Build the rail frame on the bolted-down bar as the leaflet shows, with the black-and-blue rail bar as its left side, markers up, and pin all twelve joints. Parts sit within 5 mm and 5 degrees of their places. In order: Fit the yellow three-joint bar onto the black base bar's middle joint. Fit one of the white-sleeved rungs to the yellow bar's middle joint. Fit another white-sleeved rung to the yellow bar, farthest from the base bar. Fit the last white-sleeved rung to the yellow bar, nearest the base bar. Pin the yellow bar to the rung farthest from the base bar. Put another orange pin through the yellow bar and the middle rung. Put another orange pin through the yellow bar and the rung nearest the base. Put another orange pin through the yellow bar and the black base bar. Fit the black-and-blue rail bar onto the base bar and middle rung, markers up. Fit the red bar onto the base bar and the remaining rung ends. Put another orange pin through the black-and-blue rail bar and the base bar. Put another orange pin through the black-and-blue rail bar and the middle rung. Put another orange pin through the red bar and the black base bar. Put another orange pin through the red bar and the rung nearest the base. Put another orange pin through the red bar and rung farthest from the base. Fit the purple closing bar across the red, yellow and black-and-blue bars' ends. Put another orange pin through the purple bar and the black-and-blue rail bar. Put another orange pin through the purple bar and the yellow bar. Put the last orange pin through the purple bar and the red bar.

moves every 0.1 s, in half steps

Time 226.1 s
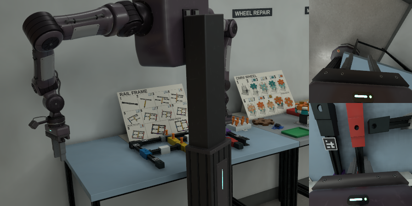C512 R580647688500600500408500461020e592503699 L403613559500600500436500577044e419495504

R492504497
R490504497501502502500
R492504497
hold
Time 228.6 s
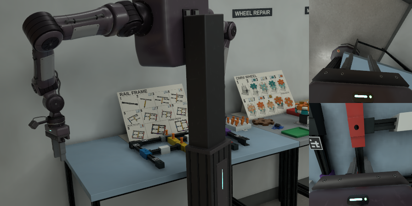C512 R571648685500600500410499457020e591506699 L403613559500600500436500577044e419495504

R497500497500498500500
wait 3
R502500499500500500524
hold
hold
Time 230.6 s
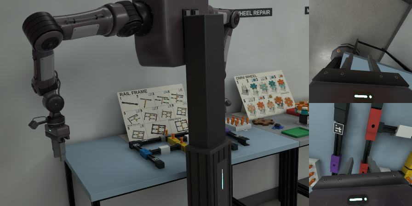C512 R576633692500600500427500432044e595490699 L403613559500600500436500577044e419495504

R538492554500428500500
R541494555500428500500
R538496554500428500500
R538496554500428500500
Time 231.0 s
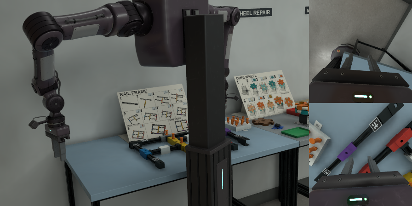C512 R584632704500600500474500404044e595487698 L403613559500600500436500577044e419495504

R538494554500428500500
R540494553500426500500
R538494554500426500500
R538494554502428499500
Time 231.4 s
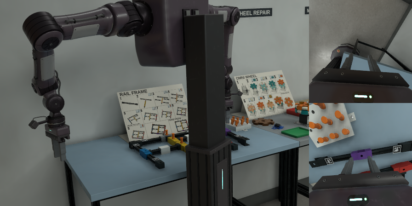C512 R592630716500600499529500404044e595487698 L403613559500600500436500577044e419495504

R538496554502428499500
R536496553500428500500
R536494553500428500500
R537494552500428500500
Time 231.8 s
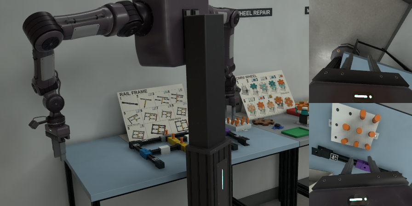C512 R600630728500600500575500434044e594490699 L403613559500600500436500577044e419495504

R533494545501438502500
R526496533500454500500
R516496519502472499500
R505498507502488499500
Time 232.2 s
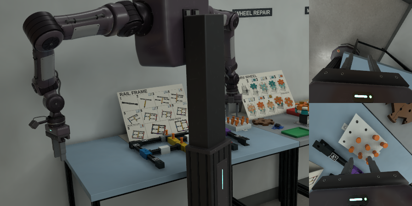C512 R606629736500600500594500465044e594493699 L403613559500600500436500577044e419495504

hold
hold
hold
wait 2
R499498496
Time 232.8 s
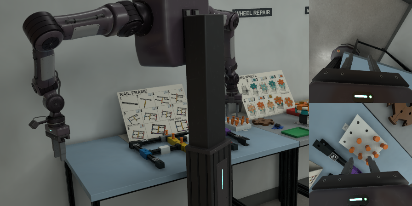C512 R606629737500600500594500466044e594493699 L403613559500600500436500577044e419495504

hold
hold
hold
R499510498500500500497
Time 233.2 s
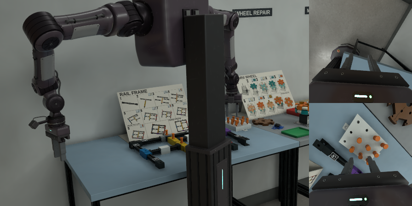C512 R606629736500600500594500466044e594493699 L403613559500600500436500577044e419495504

R499524498500500500496
R499530496
R501528497500500500497
R501528497
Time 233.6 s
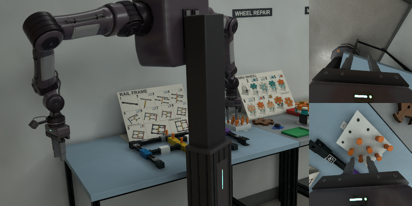C512 R605636736500600500594500466037e593499699 L403613559500600500436500577044e419495504

R501526497500500500497
R501516497
R499504498500500500497
hold
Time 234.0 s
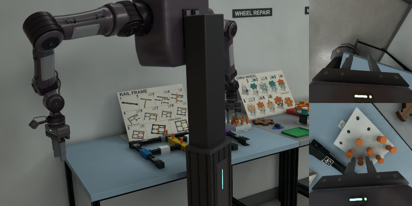C512 R605639736500600499594500466031e592503699 L403613559500600500436500577044e419495504

R499498498503500501497
hold
R502498499500500500497
hold
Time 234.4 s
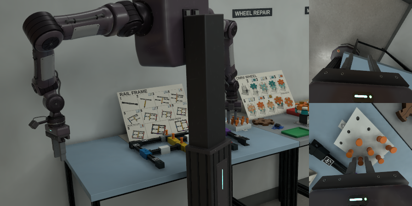C512 R606639736500600500594500466025e592503699 L403613559500600500436500577044e419495504

hold
R501498497500500500475
hold
hold
hold
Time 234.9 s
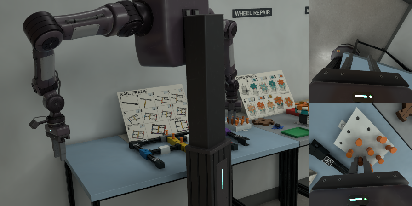C512 R606639736500600500594500466015e592503699 L403613559500600500436500577044e419495504

R499494498
R499476498
R499456498
R494446496
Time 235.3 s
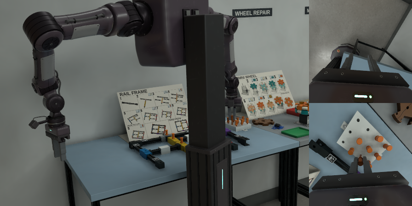C512 R605633736500600500594500466015e593498699 L403613559500600500436500577044e419495504

R484446491
R460456481
R435466470
R415478462
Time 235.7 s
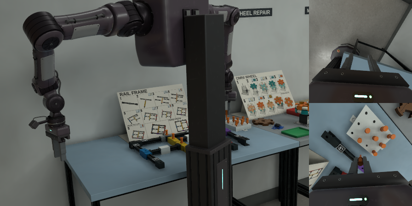C512 R594624732500600500594500466015e595486699 L403613559500600500436500577044e419495504

R407486459
R402492459
R404492458
R403492456
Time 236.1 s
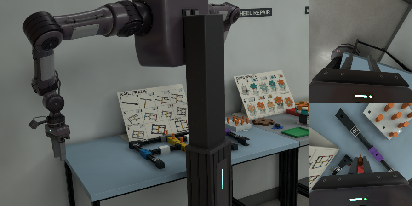C512 R573622723500600500594500466015e595484698 L403613559500600500436500577044e419495504

R404492458
R402492459
R402492459
R404492458
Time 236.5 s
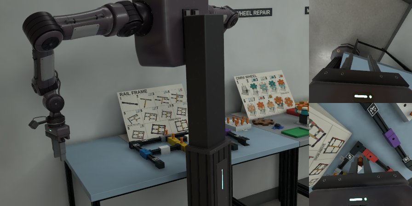C512 R551620714500600500594500466015e593489700 L403613559500600500436500577044e419495504

R404492458
R402492459
R405492460
R405492460
